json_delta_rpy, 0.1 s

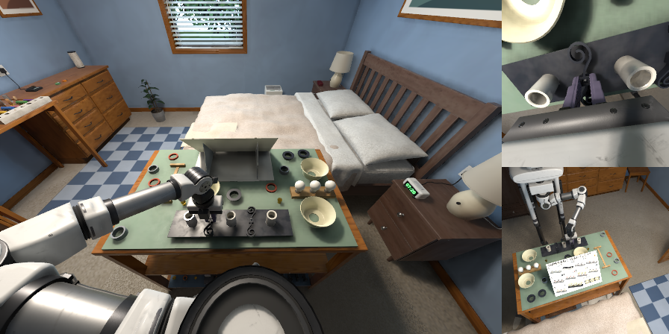R 565 153 68, 0 1 -100, 0 -100 -1, 17. Base. Head 0 45. Camera 251 0 659, 71 0 -71, 0 -100 0

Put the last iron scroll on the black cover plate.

{"arm": {"position": {"x": 0.0, "y": 0.1, "z": -2.2}, "grip": 0.00}}
